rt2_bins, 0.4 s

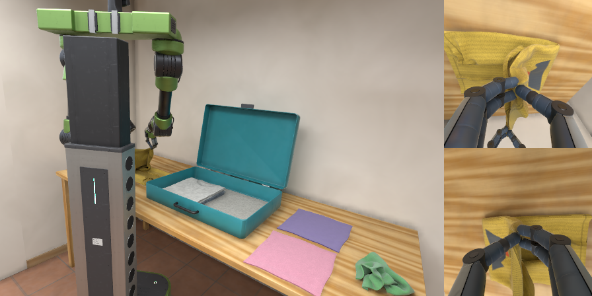R 658 91 188, 30 4 -95, -42 -89 -17, 0, tips 0 -5 141, 12 7 144, -12 8 145. L 474 189 187, 37 0 -93, 41 90 16, 0, tips 0 5 140, 12 -8 144, -12 -8 144. Base. Camera -1094 -620 636, 97 10 -23, 12 -99 6

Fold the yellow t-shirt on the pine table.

0 116 104 102 125 145 126 255 128 128 128 128 128 128 128 128 128 115 104 102 128 148 126 255 128 127 129 128 128 128 128 128 128 128 128 128
